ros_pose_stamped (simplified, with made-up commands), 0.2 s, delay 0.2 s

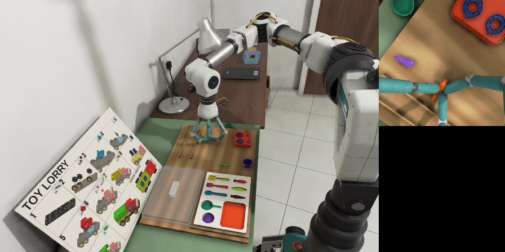R 489 -186 9, 2 1 -100, -26 97 0, 6, tips 0 -11 167, 8 6 167, -6 5 168. Camera 255 610 699, 30 -76 -58, -95 -30 -9
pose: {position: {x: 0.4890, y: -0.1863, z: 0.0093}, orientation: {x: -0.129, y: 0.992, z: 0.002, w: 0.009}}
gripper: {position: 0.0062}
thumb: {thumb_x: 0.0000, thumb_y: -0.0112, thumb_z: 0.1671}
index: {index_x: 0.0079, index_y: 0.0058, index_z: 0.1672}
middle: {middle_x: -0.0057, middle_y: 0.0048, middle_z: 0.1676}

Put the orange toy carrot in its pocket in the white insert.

pose: {position: {x: 0.4633, y: -0.1435, z: 0.0438}, orientation: {x: -0.346, y: 0.930, z: 0.003, w: 0.119}}
gripper: {position: 0.0000}
thumb: {thumb_x: 0.0000, thumb_y: -0.0077, thumb_z: 0.1657}
index: {index_x: 0.0069, index_y: 0.0018, index_z: 0.1662}
middle: {middle_x: -0.0042, middle_y: 0.0013, middle_z: 0.1657}
